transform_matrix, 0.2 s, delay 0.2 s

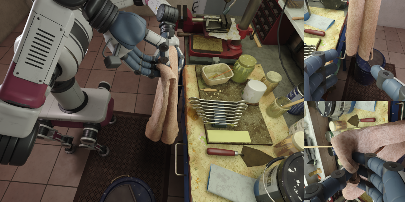R 617 -312 1244, 71 0 -71, -71 0 -71, 3, tips 0 -11 144, 23 6 145, 0 10 147, -23 6 145. L 643 -121 1033, 7 -86 -50, -100 -8 0, 52, tips 0 35 145, 23 -34 147, 0 -34 147, -23 -34 147. Camera 620 -621 1538, -5 56 -83, 100 8 0
right matrix: -0.003 -0.707 0.707 0.617 -1.000 0.003 -0.001 -0.312 -0.001 -0.707 -0.707 1.244; gripper: 0.003; thumb: 0.000 -0.011 0.144; index: 0.023 0.006 0.145; middle: 0.000 0.010 0.147; ring: -0.023 0.006 0.145
left matrix: 0.043 -0.996 0.072 0.643 -0.497 -0.084 -0.864 -0.121 0.867 0.002 -0.498 1.033; gripper: 0.052; thumb: 0.000 0.035 0.145; index: 0.023 -0.034 0.147; middle: 0.000 -0.034 0.147; ring: -0.023 -0.034 0.147

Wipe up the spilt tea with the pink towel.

right matrix: -0.003 -0.706 0.708 0.617 -1.000 0.003 -0.001 -0.312 -0.001 -0.708 -0.706 1.244; gripper: 0.000; thumb: 0.000 -0.001 0.140; index: 0.023 0.003 0.144; middle: 0.000 0.000 0.143; ring: -0.023 0.003 0.144
left matrix: 0.038 -0.997 0.071 0.650 -0.435 -0.080 -0.897 -0.192 0.900 0.003 -0.436 1.023; index: 0.023 -0.035 0.146; middle: 0.000 -0.035 0.146; ring: -0.023 -0.035 0.146
